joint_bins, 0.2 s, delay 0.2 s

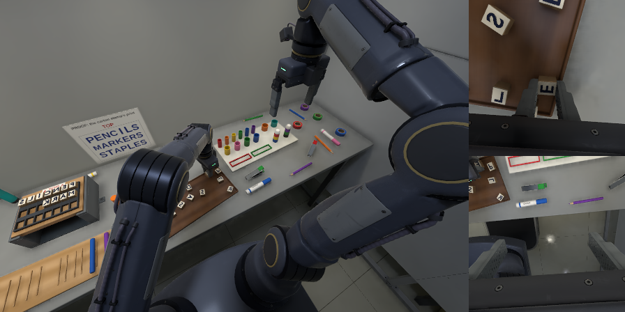R joints 27 -4 23 74 -19 107 -11, 336 -365 377, 0 0 -100, 0 -100 0, 110. L joints -54 68 -30 67 13 63 137, 482 -136 28, 0 0 -100, 96 28 0, 23. Torso joints 438. Base. Camera 41 -38 648, 58 -30 -76, -46 -89 0

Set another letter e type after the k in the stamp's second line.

128 128 128 128 128 128 128 255 128 118 126 129 126 137 126 0 128 128 128 128
